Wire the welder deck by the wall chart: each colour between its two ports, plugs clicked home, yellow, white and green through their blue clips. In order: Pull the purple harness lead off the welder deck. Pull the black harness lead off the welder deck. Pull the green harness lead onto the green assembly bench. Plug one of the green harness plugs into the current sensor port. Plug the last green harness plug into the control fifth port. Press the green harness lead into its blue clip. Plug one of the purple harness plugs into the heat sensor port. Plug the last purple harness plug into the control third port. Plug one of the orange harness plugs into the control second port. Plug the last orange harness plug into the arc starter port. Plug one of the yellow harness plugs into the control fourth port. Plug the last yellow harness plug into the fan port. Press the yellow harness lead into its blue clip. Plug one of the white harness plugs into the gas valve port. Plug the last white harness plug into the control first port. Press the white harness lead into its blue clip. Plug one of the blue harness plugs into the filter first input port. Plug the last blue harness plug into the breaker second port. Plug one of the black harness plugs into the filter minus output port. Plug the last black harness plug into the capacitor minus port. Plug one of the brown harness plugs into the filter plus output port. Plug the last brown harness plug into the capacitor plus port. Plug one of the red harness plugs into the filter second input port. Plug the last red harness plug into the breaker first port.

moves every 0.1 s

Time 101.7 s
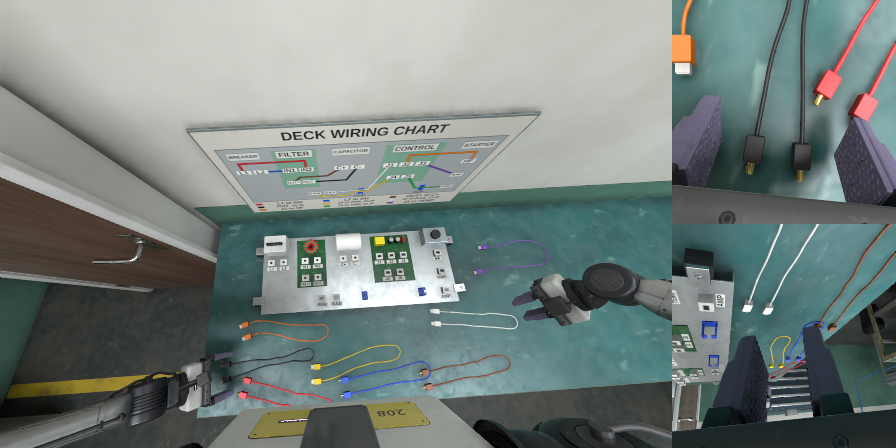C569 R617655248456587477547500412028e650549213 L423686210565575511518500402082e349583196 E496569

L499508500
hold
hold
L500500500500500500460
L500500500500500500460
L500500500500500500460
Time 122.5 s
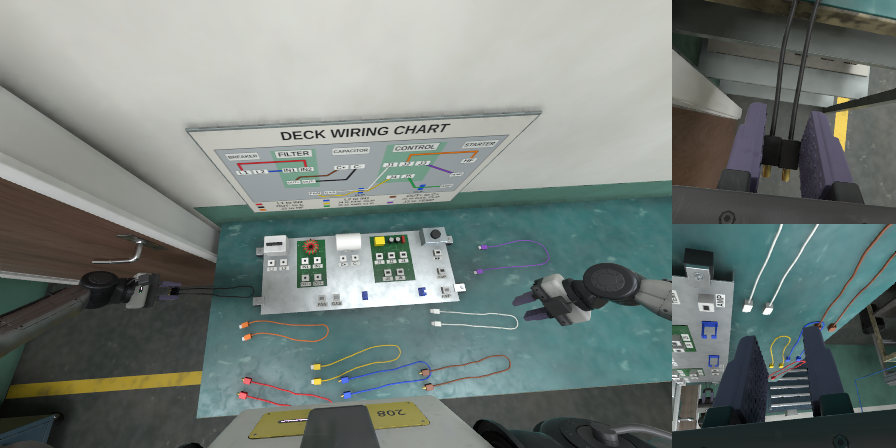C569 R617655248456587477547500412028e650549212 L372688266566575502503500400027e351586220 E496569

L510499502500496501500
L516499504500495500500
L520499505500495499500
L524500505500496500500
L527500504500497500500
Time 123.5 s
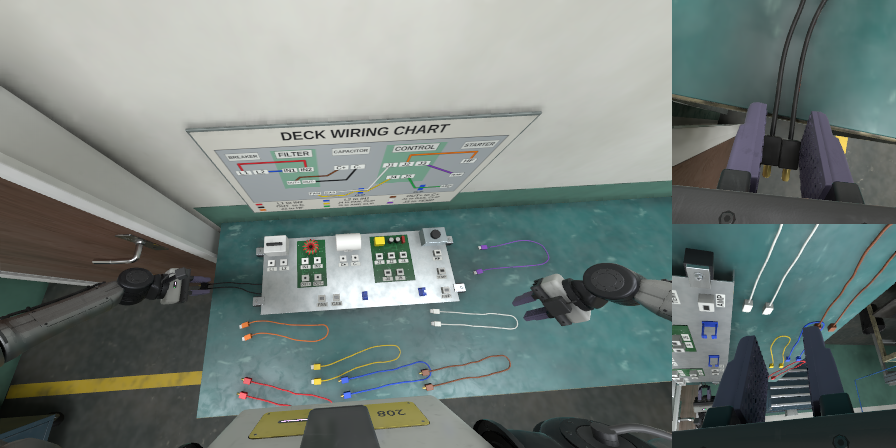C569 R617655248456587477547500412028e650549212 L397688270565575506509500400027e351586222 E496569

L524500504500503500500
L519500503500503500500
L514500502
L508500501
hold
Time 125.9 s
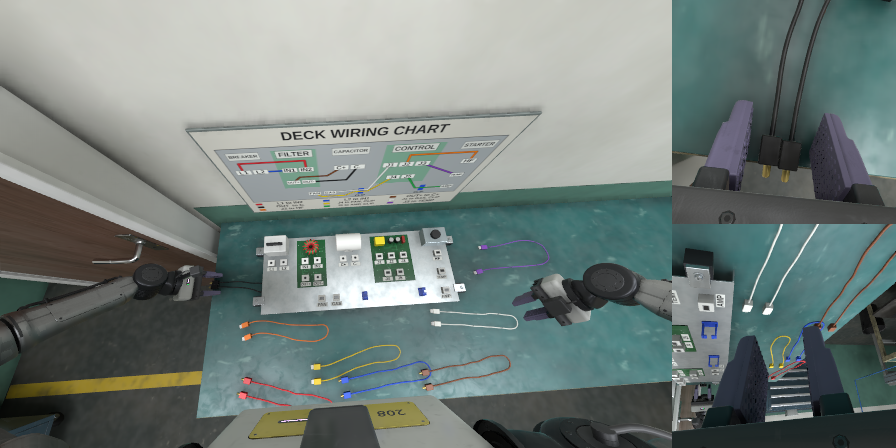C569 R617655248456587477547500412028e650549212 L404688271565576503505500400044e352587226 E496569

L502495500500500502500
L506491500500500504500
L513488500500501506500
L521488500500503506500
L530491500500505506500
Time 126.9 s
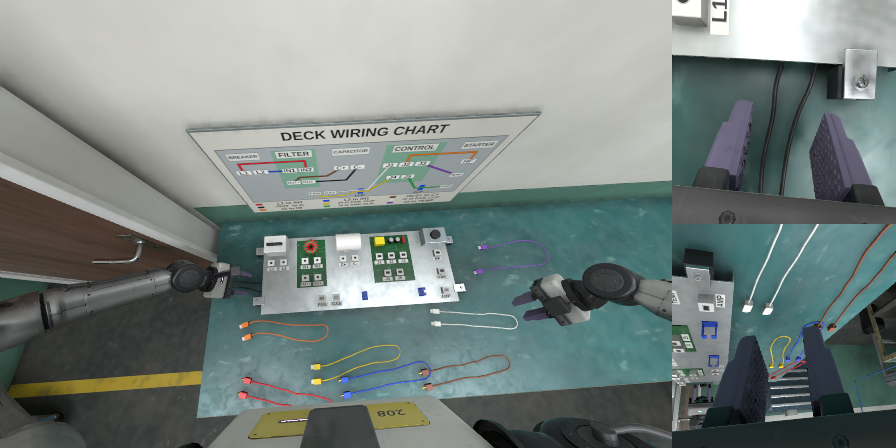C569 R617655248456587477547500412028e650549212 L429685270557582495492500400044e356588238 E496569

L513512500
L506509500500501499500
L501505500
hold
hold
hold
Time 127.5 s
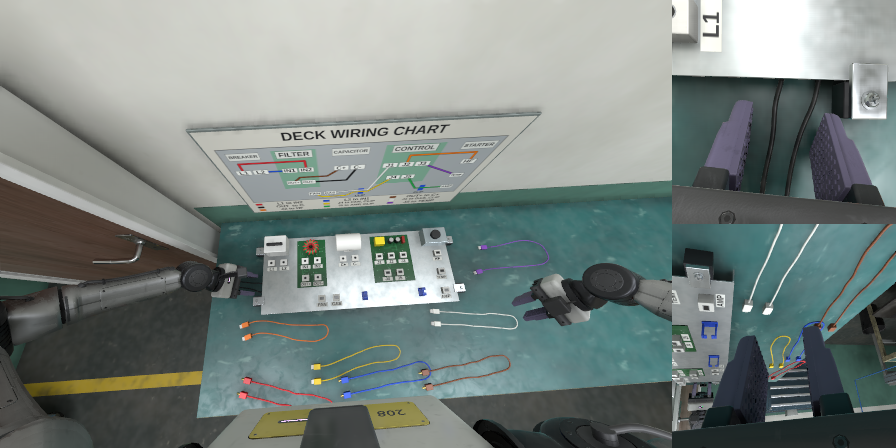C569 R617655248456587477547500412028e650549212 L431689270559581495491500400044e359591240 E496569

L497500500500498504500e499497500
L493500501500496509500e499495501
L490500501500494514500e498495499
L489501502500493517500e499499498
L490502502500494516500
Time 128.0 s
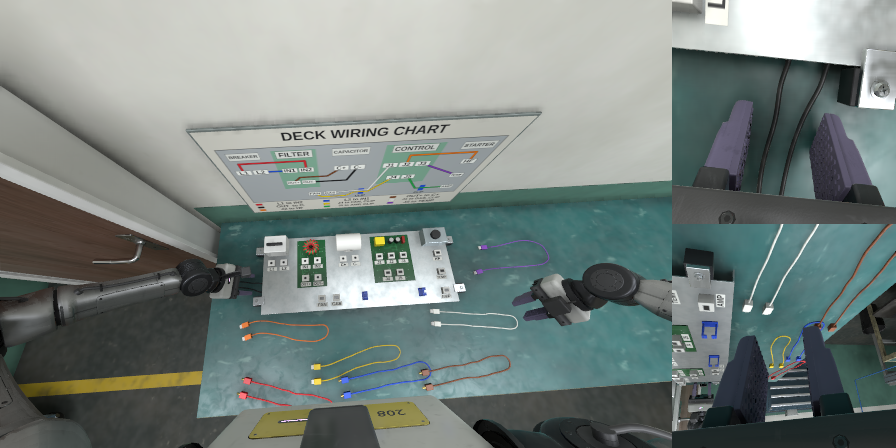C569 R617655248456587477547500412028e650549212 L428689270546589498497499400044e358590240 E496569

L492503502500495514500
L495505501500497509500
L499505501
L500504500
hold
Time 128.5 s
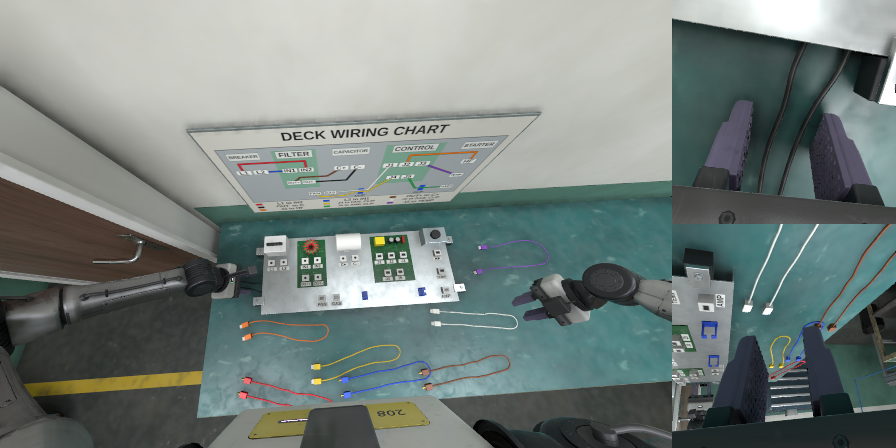C569 R617655248456587477547500412028e650549212 L425690271531595501503500400043e359591241 E496569

hold
L500502500500500500460
L500502500500500500460
L500502500500500500460
hold
L500502500500500500460
hold
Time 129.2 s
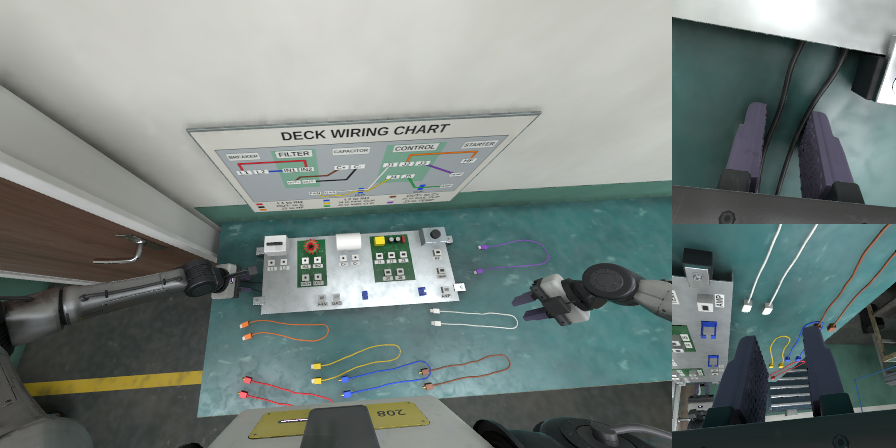C569 R617655248456587477547500412028e650549213 L425690271531595501503500400021e359591241 E496569

hold
hold
hold
hold
hold
hold
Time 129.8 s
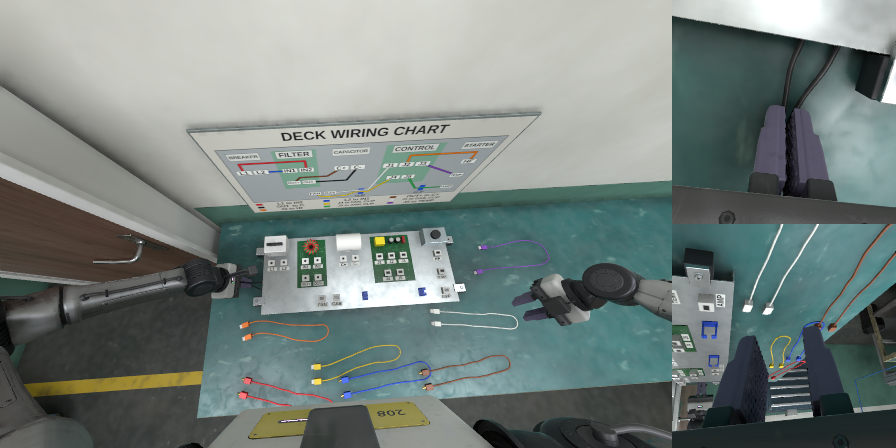C569 R617655248456587477547500412028e650549212 L425690271530595501503500400004e359591241 E496569

L499500499500500494500
L497499499500500489500
L495498498501500484500
L493497498501500482500e492499481
L493497499501500482500e493505478
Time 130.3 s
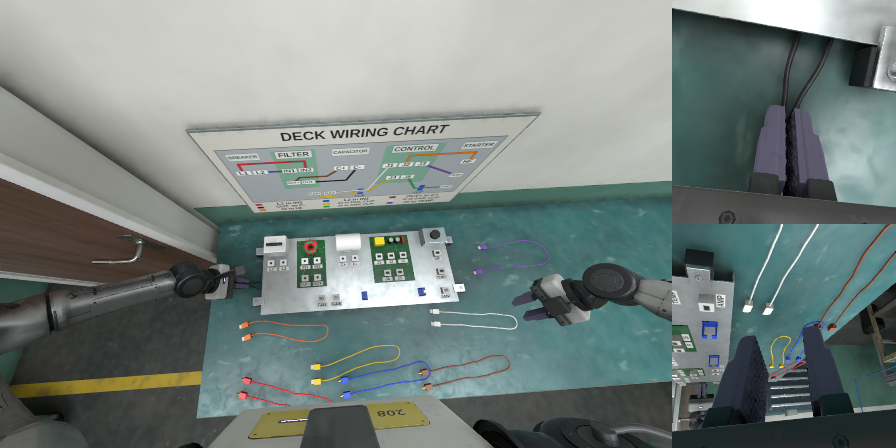C569 R617655248456587477547500412028e650549212 L424689271549587501503500400004e356590236 E496569

L494497499501500483500
L497498500501500488500
hold
L499500501
hold
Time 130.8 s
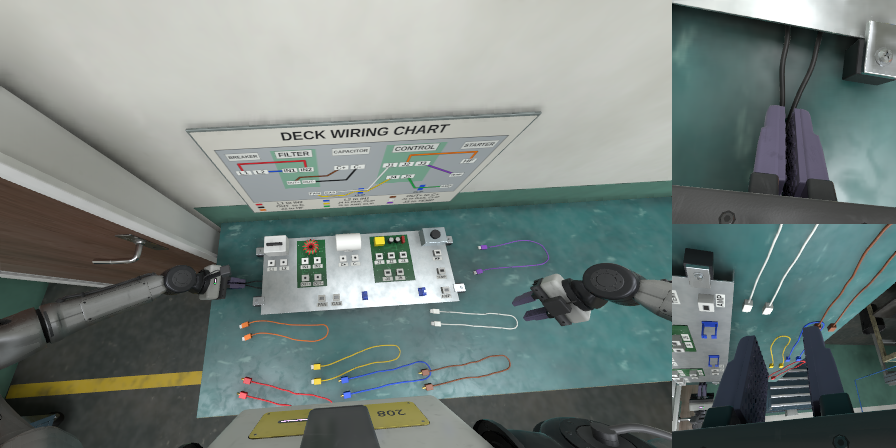C569 R617655248456587477547500412028e650549212 L423688271563578502503500400004e355592230 E496569

hold
L497498499500500508500
L495496499499500516500
L495493500499500520500
L497493500499500521500
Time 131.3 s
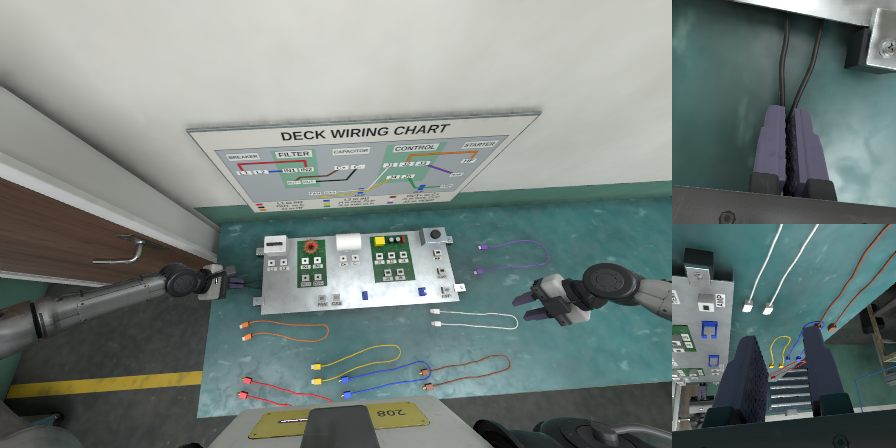C569 R617655248456587477547500412028e650549212 L421687270548588501503499400004e355587234 E496569

L497493500499500522500
L499490500499500526500
L502485501499500531500
L507481502499500534500e517503537
L511479502499500533500
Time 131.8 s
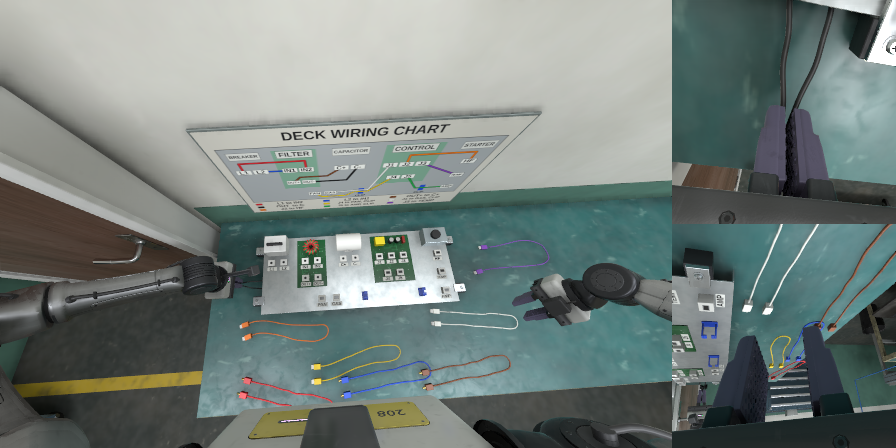C569 R617655248456587477547500412028e650549212 L421680270501600500503500400004e359587244 E496569

L515479503499500530500
L518482502498500526500
L517486501498500520500
L514489500498500514500
L509494499499500509500
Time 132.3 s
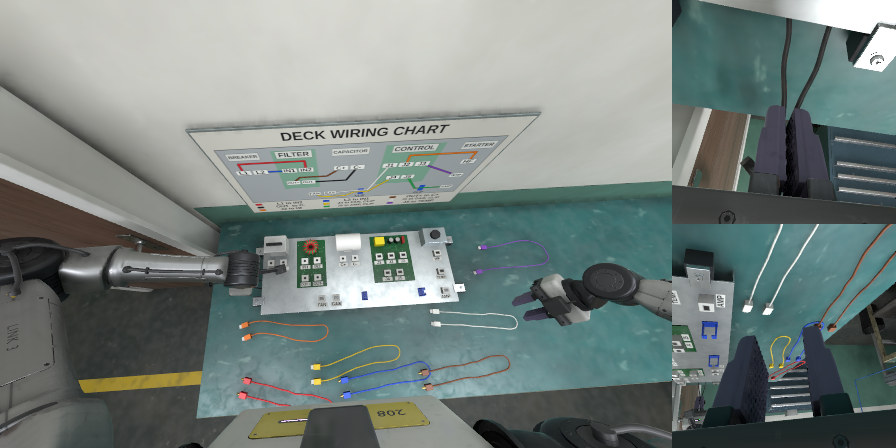C569 R617655248456587477547500412028e650549212 L429672271461592499503500400004e375591264 E496569

hold
L499502499500500498500
L494506499500500493500
L491511499500500487500
L489515499501500481500
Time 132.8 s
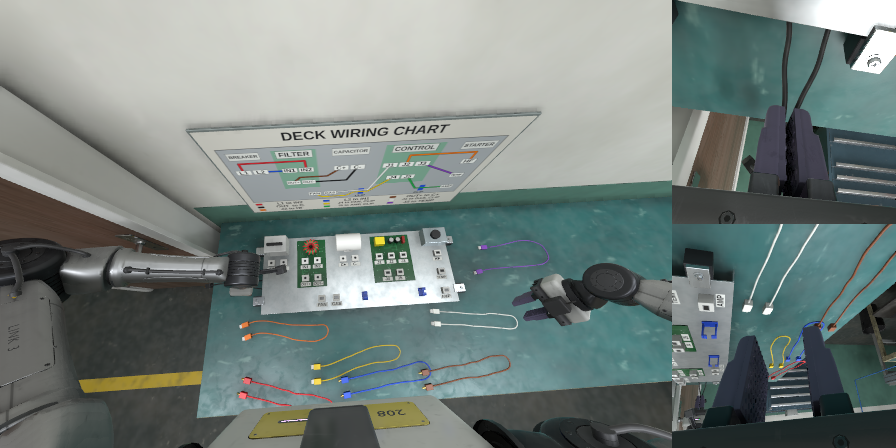C569 R617655248456587477547500412028e650549212 L429673271464593499503500400004e372591262 E496569

L489516499502500475500e469492460
L491516499502500471500e469489457
L494515500502500468500
L496515500501500467500
L497515500502500469500
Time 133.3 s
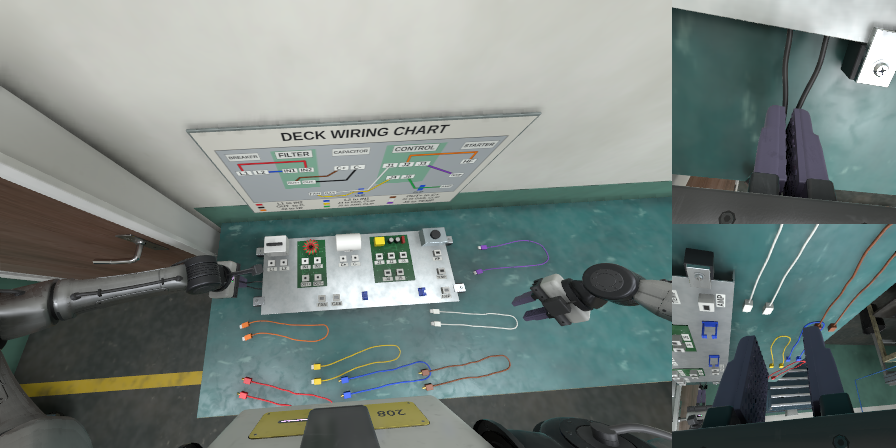C569 R617655248456587477547500412028e650549212 L425681270511599500503499400004e358587242 E496569

L499515501502500473500
L499514500502500476500
L499512501501500478500e497510486
L497509501502500481500e497514482
L498505500502500488500e498510487
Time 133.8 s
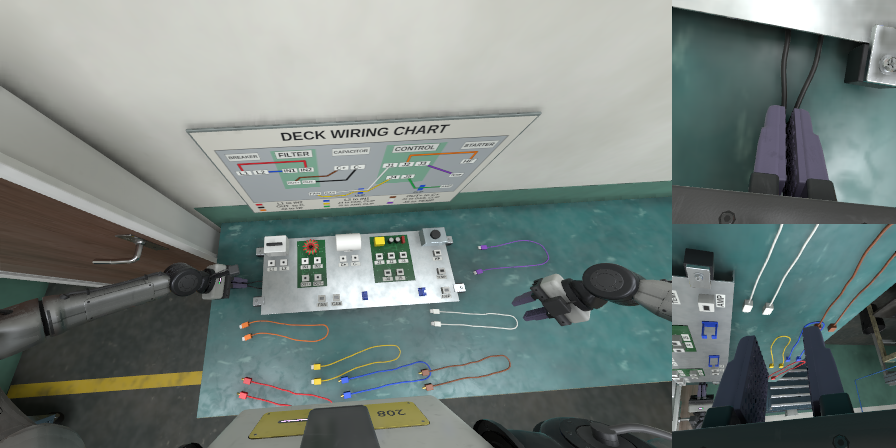C569 R617655248456587477547500412028e650549212 L424689271556583501503499400004e356590233 E496569

Le499504494
hold
hold
L500501500499500502500
L501502500499500507500
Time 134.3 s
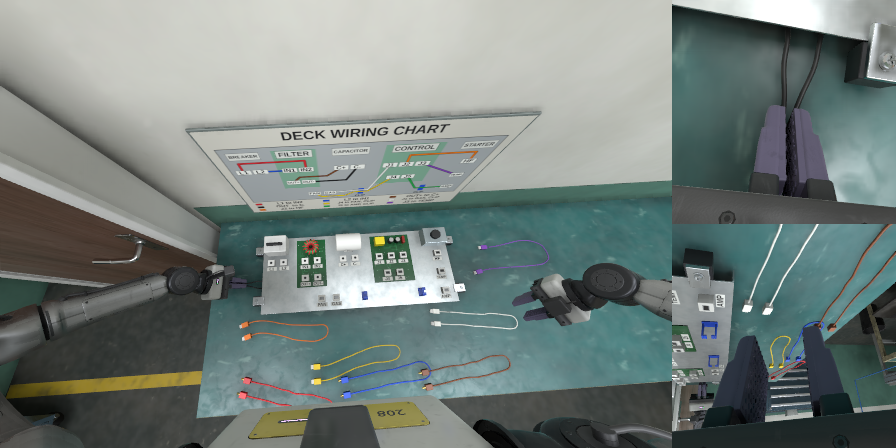C569 R617655248456587477547500412028e650549212 L423689271559581502504500400004e355591232 E496569

L502502500499501512500
L502503500499501517500
L502504500499501519500
L502504500499500519500
L502504500499500517500
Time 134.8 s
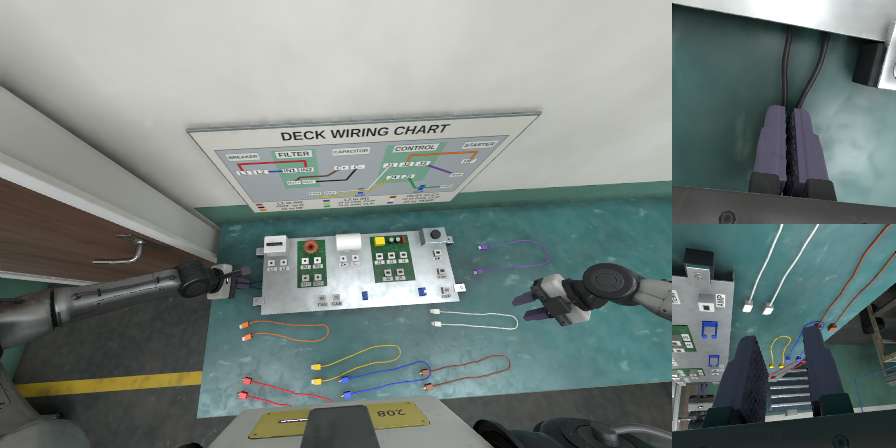C569 R617655248456587477547500412028e650549212 L424690271534594501503500400004e358589240 E496569

L502503500500500511500
hold
L501501500500500501500
hold
hold
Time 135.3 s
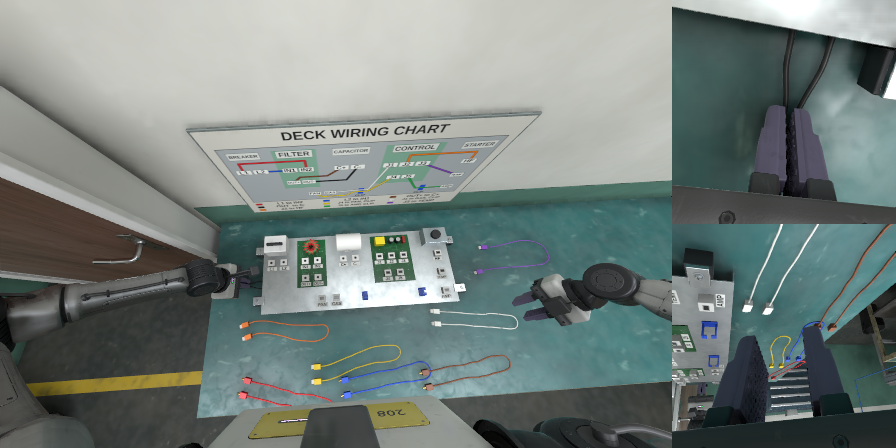C569 R617655248456587477547500412028e650549212 L424690271524597501503500400004e359591242 E496569

hold
L501501500500500499536
hold
hold
hold
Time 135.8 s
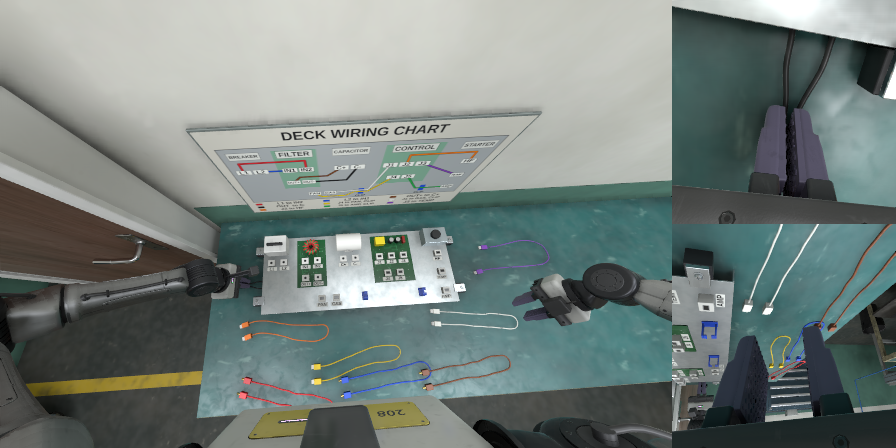C569 R617655248456587477547500412028e650549212 L424690271524597501504500400008e359591242 E496569

hold
L501501500
hold
hold
L501501498500500500500
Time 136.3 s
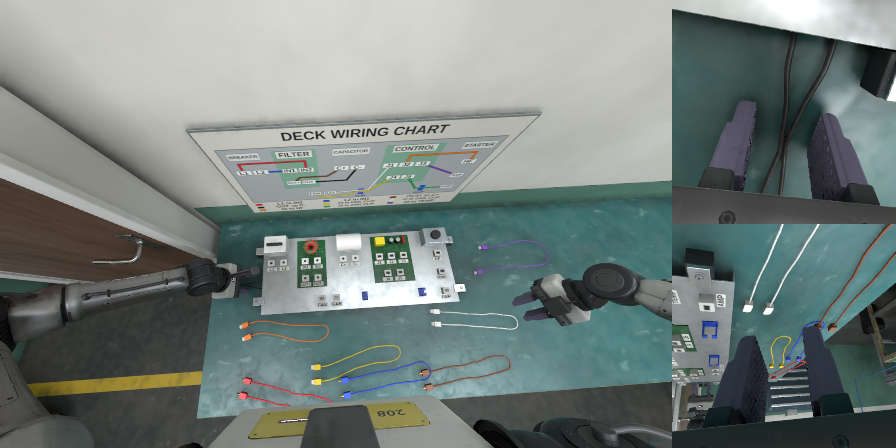C569 R617655248456587477547500412028e650549212 L424690271525597501503500400040e359591242 E496569

hold
L500501498500500499500
L500499497500502493500
L500498496500503486500
L499497496500504481500e493494488
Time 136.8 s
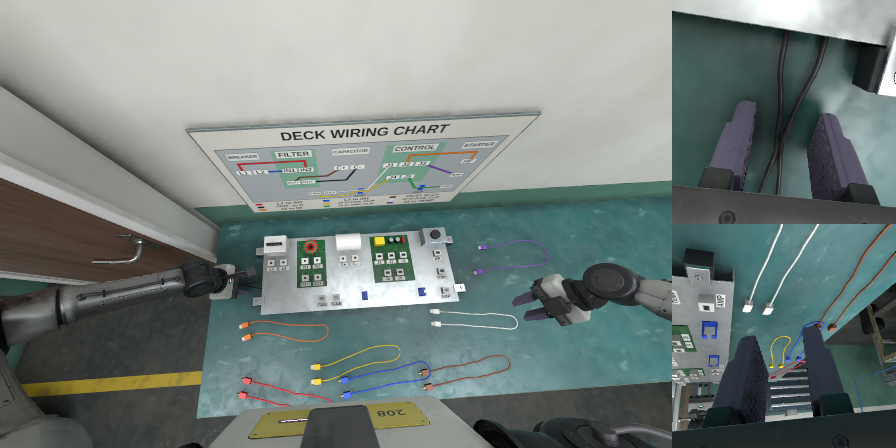C569 R617655248456587477547500412028e650549212 L424690270533594500501500400040e358589240 E496569

L498497497500504480500e493500483
L497497498500504480500e494508478
L497497498500504480500
L497497498500504483500
L498498499500503490500
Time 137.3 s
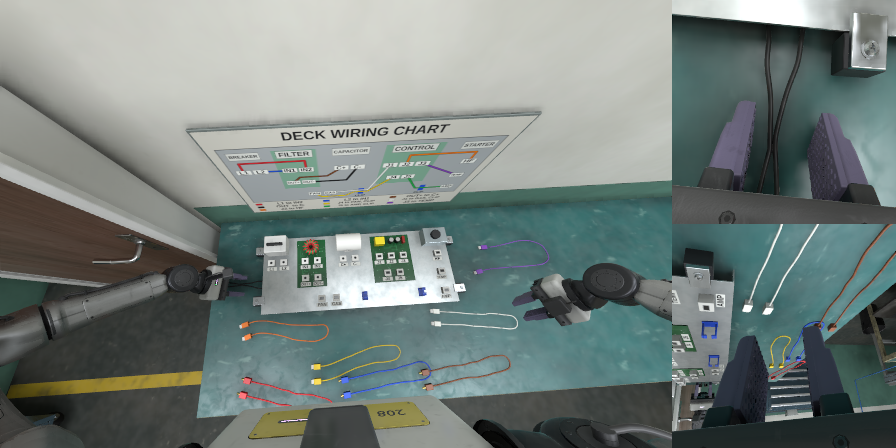C569 R617655248456587477547500412028e650549212 L423689269563577496494500400040e355593231 E496569

L500499500
hold
hold
hold
L501501502500497505500
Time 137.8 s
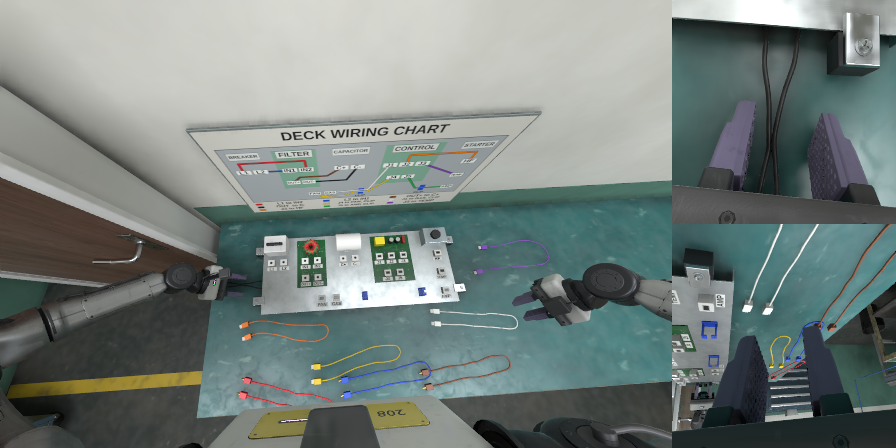C569 R617655248456587477547500412028e650549212 L423688269565576495493500400040e355593230 E496569

L502501504500494511500
L502501505500493513500
L501501504500493513500
L501502503500495510500
L501503502501498506500
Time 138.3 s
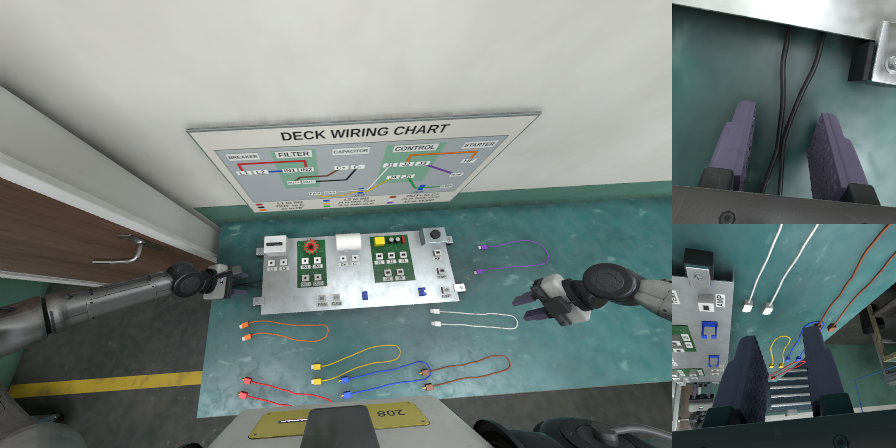C569 R617655248456587477547500412028e650549212 L424689271550587501503500400040e356589236 E496569

L500504500500500503500
hold
hold
L500502499500500500460
hold
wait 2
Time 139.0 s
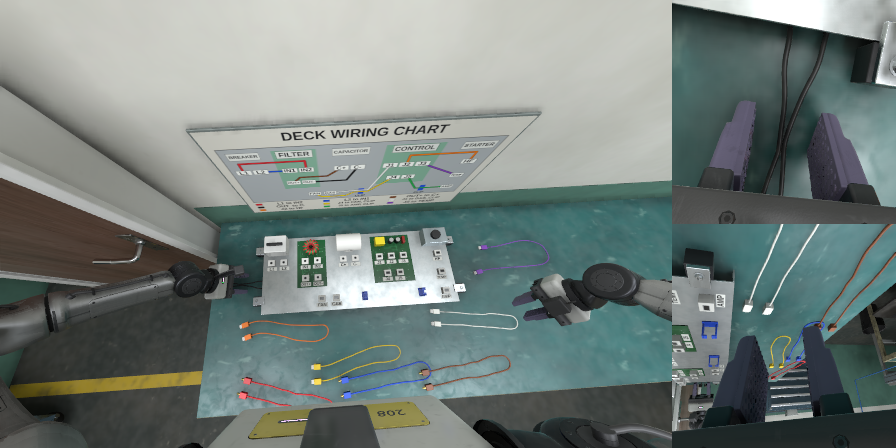C569 R617655248456587477547500412028e650549212 L424689271547588501503500400040e357589237 E496569

hold
hold
L500502501
hold
hold
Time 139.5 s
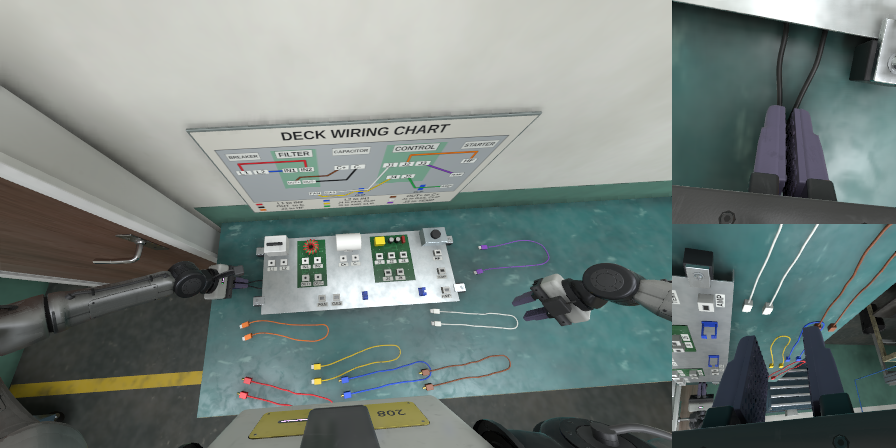C569 R617655248456587477547500412028e650549212 L424689271547588501503500400004e357589236 E496569

hold
hold
hold
L496502500
L490501500
L483501500
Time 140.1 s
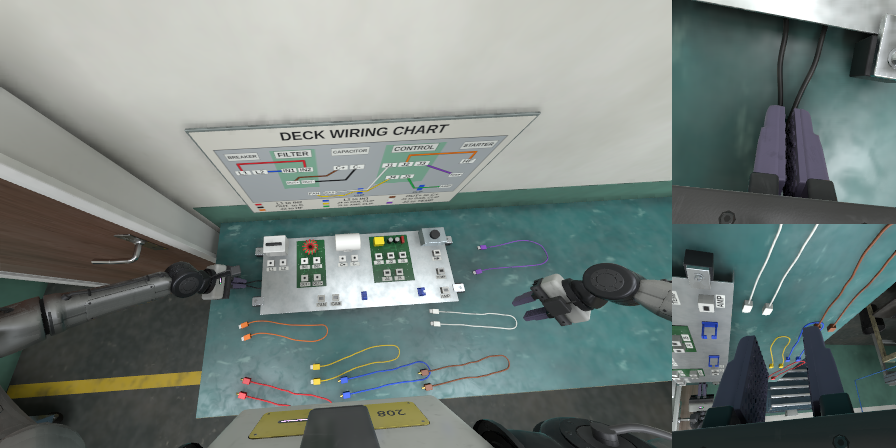C569 R617655248456587477547500412028e650549212 L422689271549587502503500400004e356589235 E496569

L478501501500499502500
L478501500
L480501500500499501500
L482501501500499501500
L484501501
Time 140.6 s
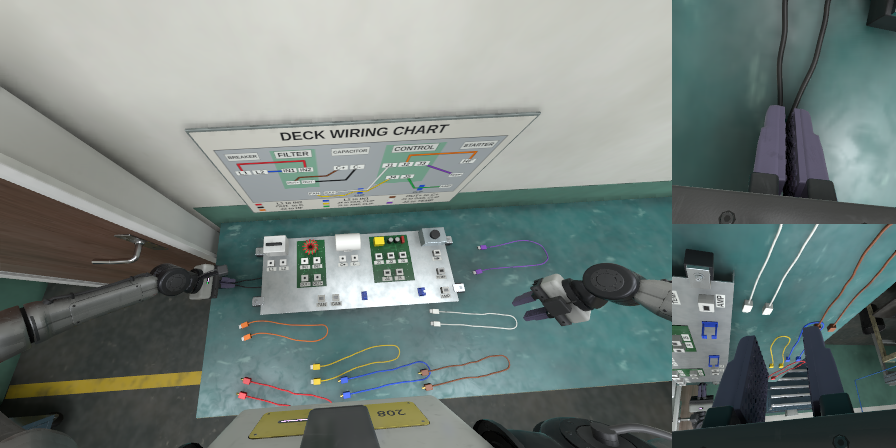C569 R617655248456587477547500412028e650549212 L413689271548588502505500400004e354587231 E496569

L489501500
hold
hold
hold
hold
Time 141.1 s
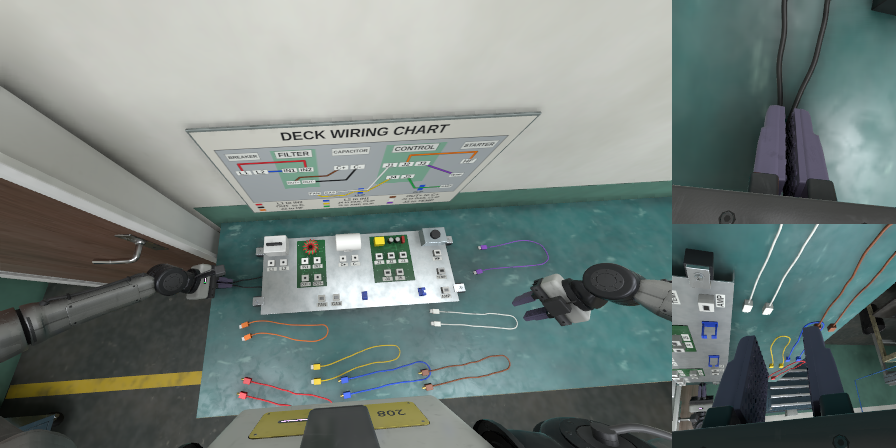C569 R617655248456587477547500412028e650549212 L411689271547588502505500400004e353587230 E496569

L499500500500500500538
hold
hold
hold
hold
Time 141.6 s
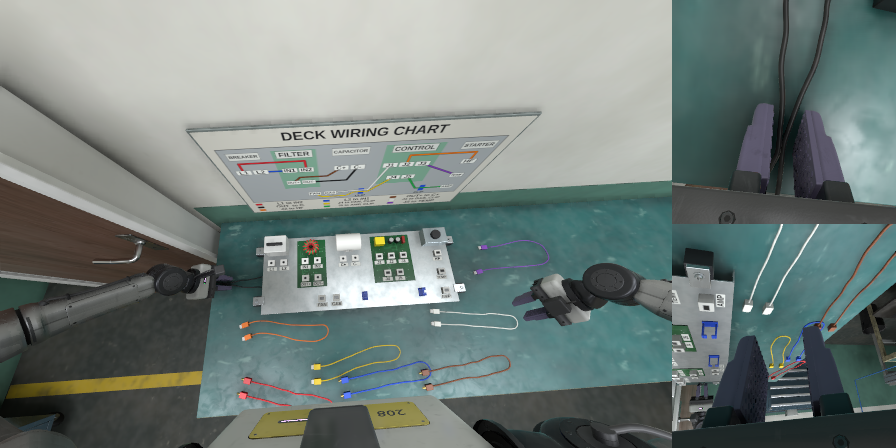C569 R617655248456587477547500412028e650549212 L411689271547588502505500400018e353587230 E496569

hold
hold
hold
hold
hold
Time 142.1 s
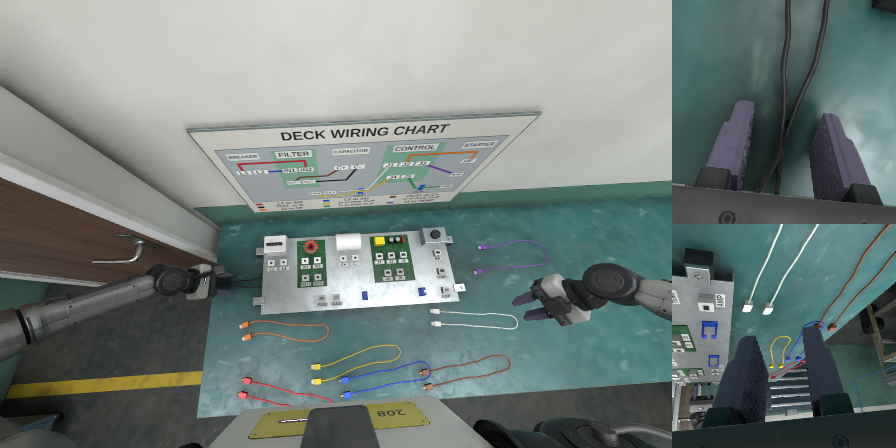C569 R617655248456587477547500412028e650549212 L411689271547588502505500400042e353587230 E496569

hold
L503497500500500502500
L506493500500500503500
L512490500500500505500e501493508
L518491500499500507500
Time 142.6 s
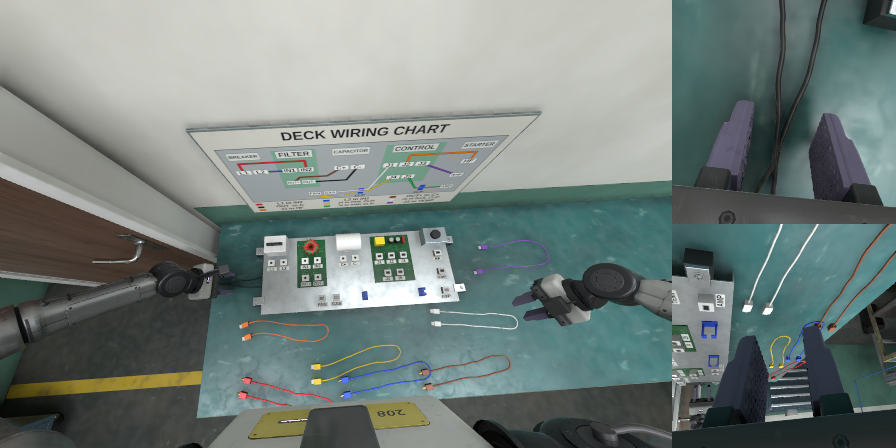C569 R617655248456587477547500412028e650549212 L414686271542591502505500400042e354585231 E496569

L526493500499500508500
L531496499499500509500
L534499500500500510500
L533503500500499510500
L528509500499499509500
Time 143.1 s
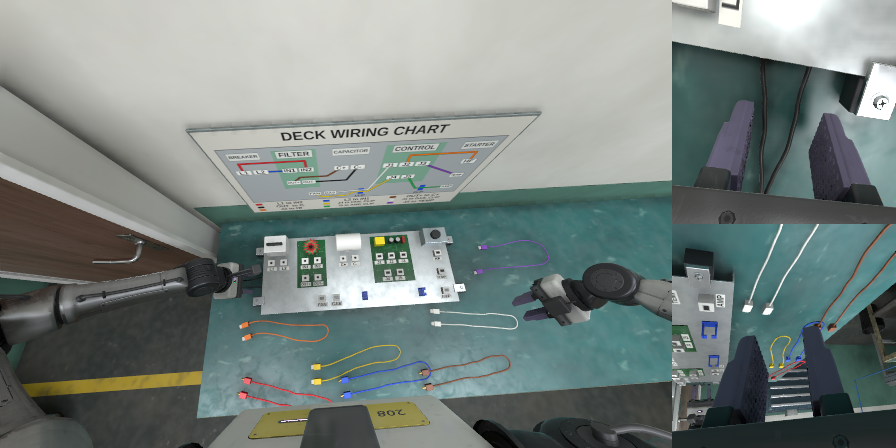C569 R617655248456587477547500412028e650549212 L430686271527596502505500400042e359590241 E496569

L520513499499500507500
L511512500500500504500
L504509500500500502500
L501505500
hold
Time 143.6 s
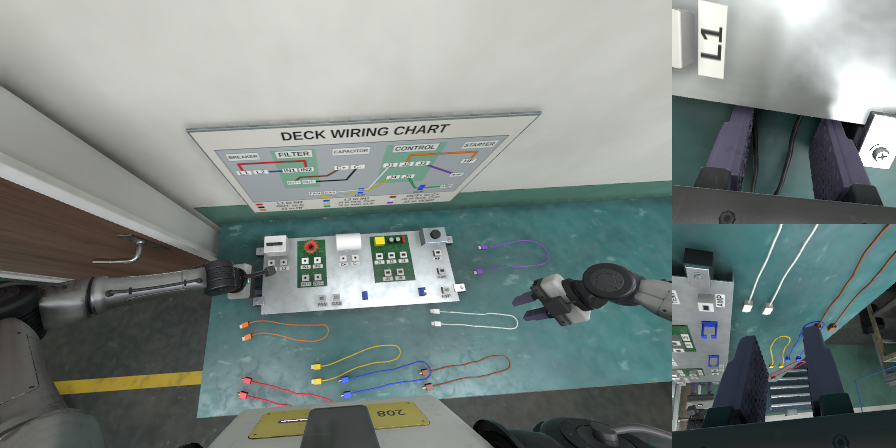C569 R617655248456587477547500412028e650549212 L434691271521598501505500400042e364596247 E496569

L500500500
hold
hold
hold
L500501502
L499501504
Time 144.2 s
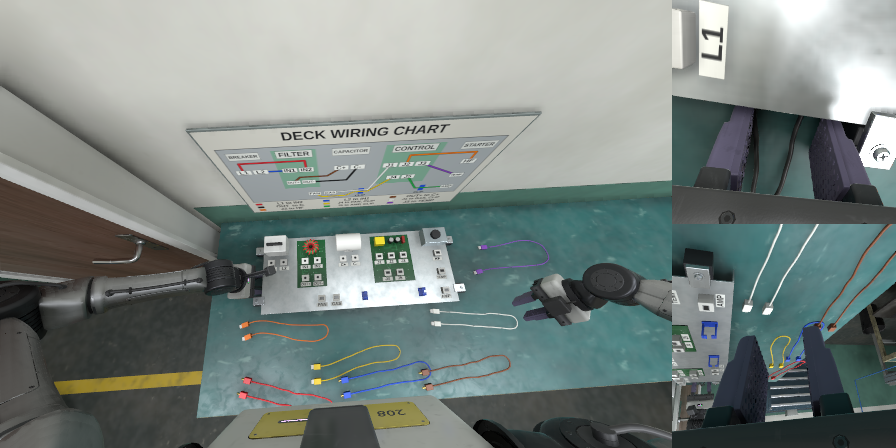C569 R617655248456587477547500412028e650549212 L434691271521598501505500400042e364596247 E496569

L500502504
L500502504
hold
hold
L500502504501500500460
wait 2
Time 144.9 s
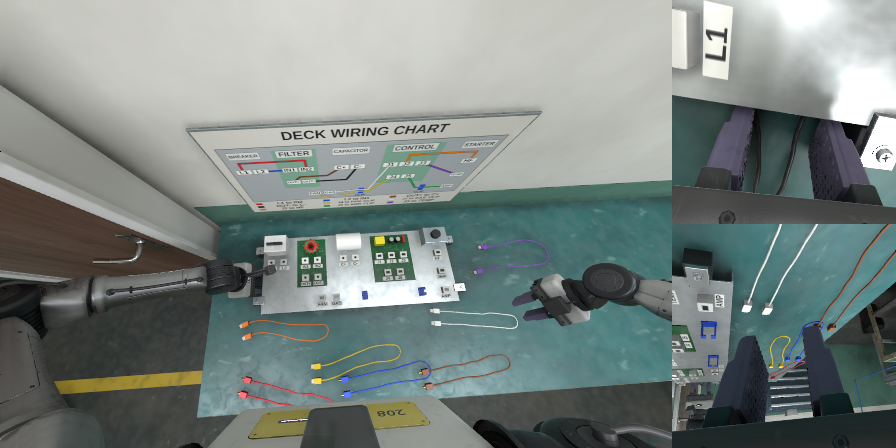C569 R617655248456587477547500412028e650549212 L434691271521598501506500400042e364596248 E496569

hold
L500502500
hold
hold
hold
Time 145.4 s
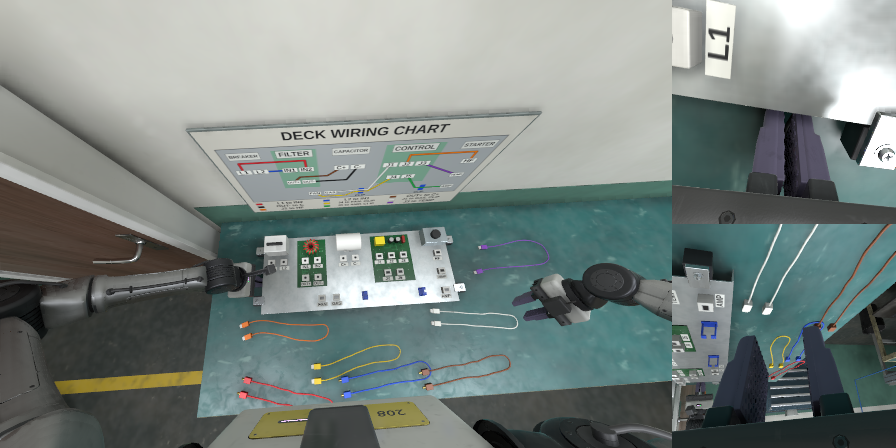C569 R617655248456587477547500412028e650549212 L434691271521598501505500400006e364596248 E496569

hold
hold
hold
hold
hold
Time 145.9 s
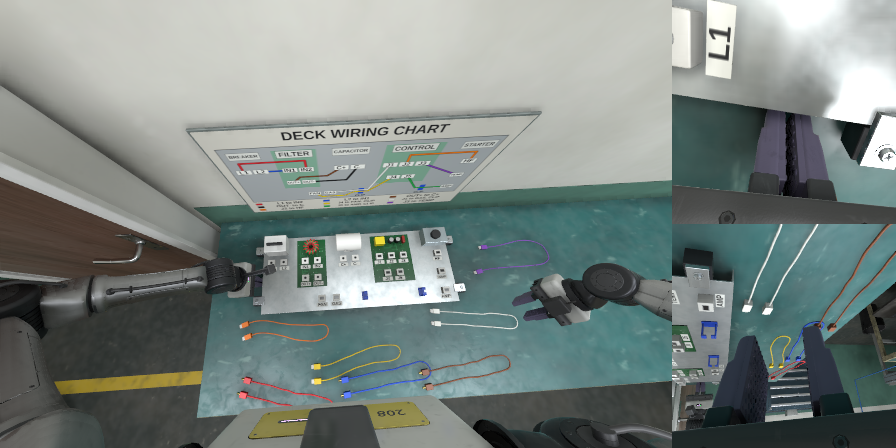C569 R617655248456587477547500412028e650549212 L434691271521598501505500400004e364596248 E496569

L495502501
L489502501
L481502500500500499500
L476502499
L475502498
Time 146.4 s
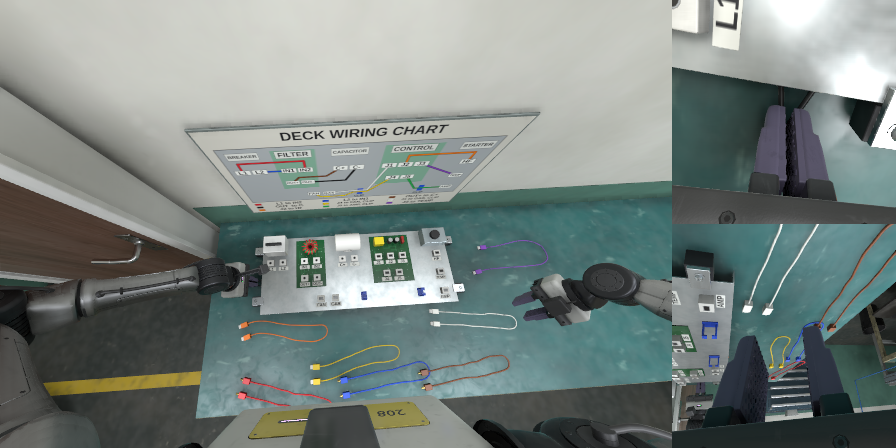C569 R617655248456587477547500412028e650549212 L429691272522597501505500400004e361593244 E496569

L480501498500500499500
L486501498500500495500e494492493
L493500499501500490500
L495500499501500485500
L495499499501500482500
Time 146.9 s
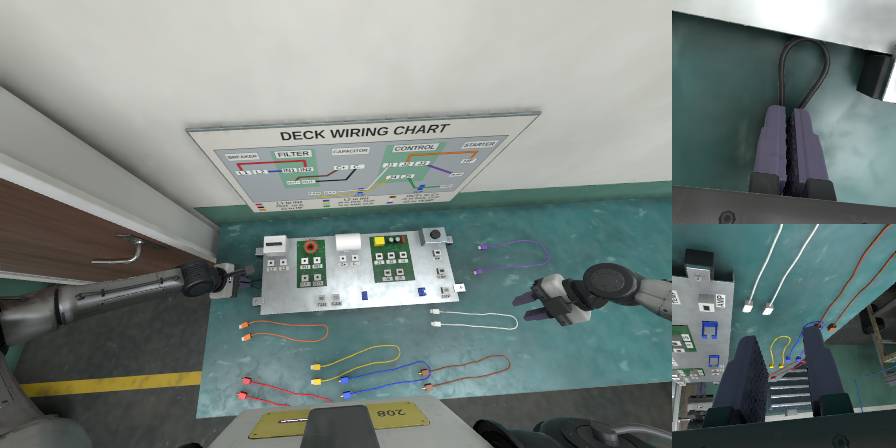C569 R617655248456587477547500412028e650549212 L425690271536593502505500400004e358589240 E496569

L495500499501500481500e494501484
L495500499501500482500e494509477
L495500499501499483500e495515473
L494501499501499484500
L495501500501499487500
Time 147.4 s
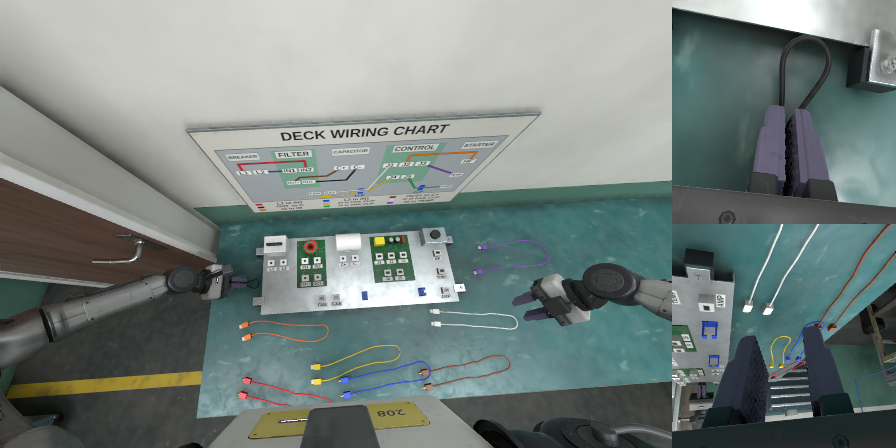C569 R617655248456587477547500412028e650549212 L424689271566575503505500400005e355594229 E496569

L495502500501500492500
hold
hold
hold
hold
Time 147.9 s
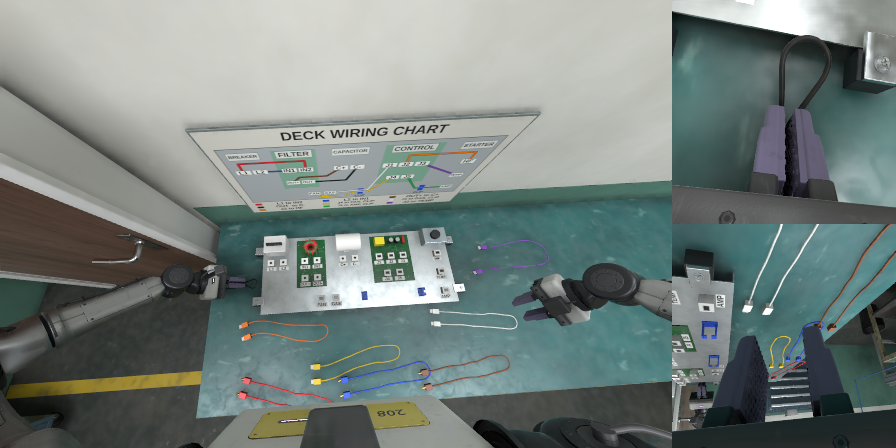C569 R617655248456587477547500412028e650549212 L423688271571570503504500400005e355596227 E496569

hold
hold
hold
L498504499499499508500
L499505499499499516500
L500505499499500521500
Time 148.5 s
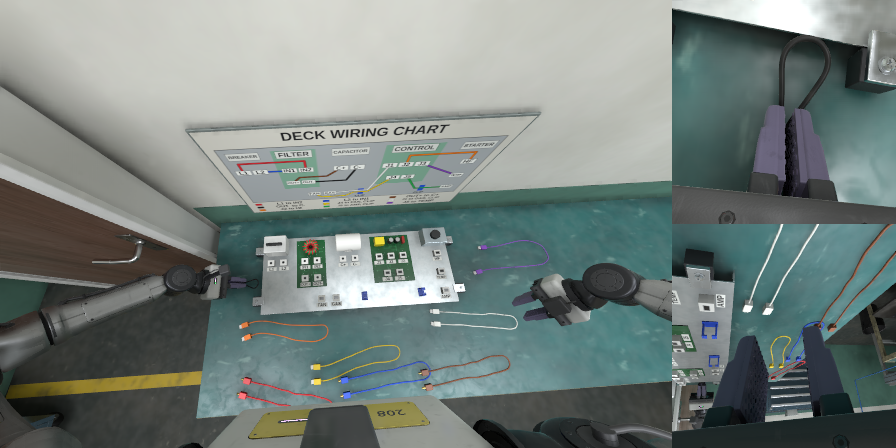C569 R617655249456587477547500412028e650549212 L424689271564577503505500400005e355593230 E496569

L500505499498500520500
L501504499498500518500
L505503500499500512500
L510502500500500505500e506503512
L518502500e506505511
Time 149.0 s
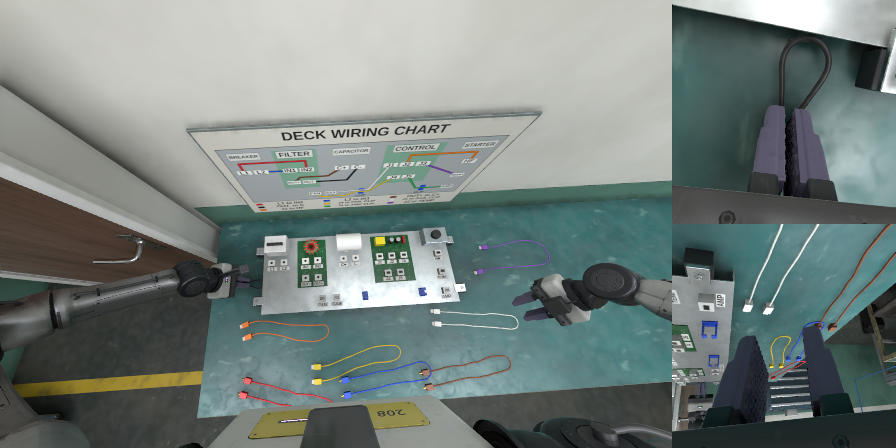C569 R617655248456587477547500412028e650549212 L425690271541591502505500400005e358590239 E496569

L524501500500500500500e507506512
L523501500
L517501501
L509502500
hold
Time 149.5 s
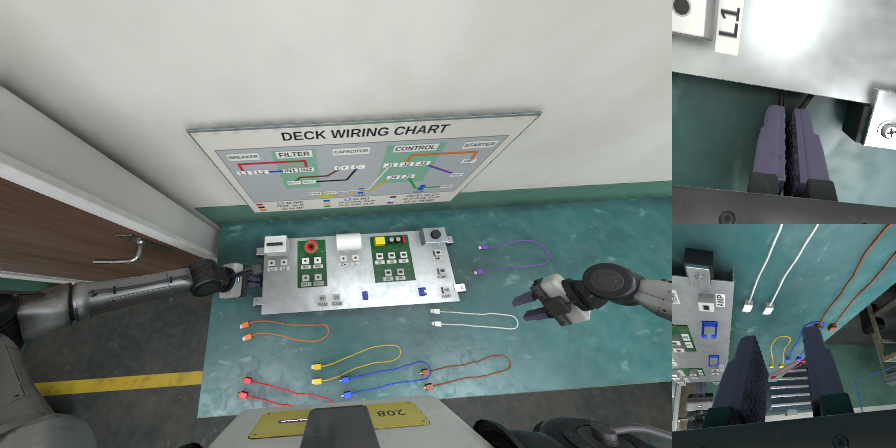C569 R617655248456587477547500412028e650549212 L433690271541591502505500400005e360592243 E496569

hold
hold
L503501500500499499535
hold
hold
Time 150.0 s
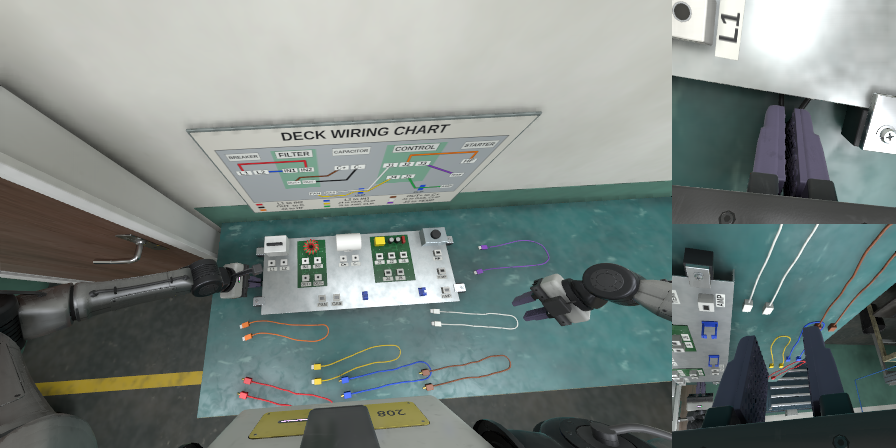C569 R617655248456587477547500412028e650549212 L433690271541591502505500400005e361593243 E496569

hold
hold
hold
hold
hold
